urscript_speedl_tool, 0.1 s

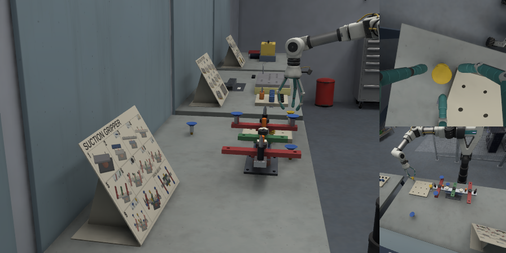R 489 506 2124, 0 100 0, -42 0 -91, 61, tips 0 -37 200, 32 18 200, -32 19 200. Base. Camera 603, 0 27 96, 100 0 0

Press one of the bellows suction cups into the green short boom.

speedl(in_tool([-0.009, -0.003, 0.109, 0.00, 0.00, 0.00]), a=5)
rq_move(205)
set_thumb([0.000, 0.120, -0.030])
set_index([-0.150, -0.090, -0.040])
set_middle([0.160, -0.090, -0.040])
set_base([0.000, 0.000, 0.00])
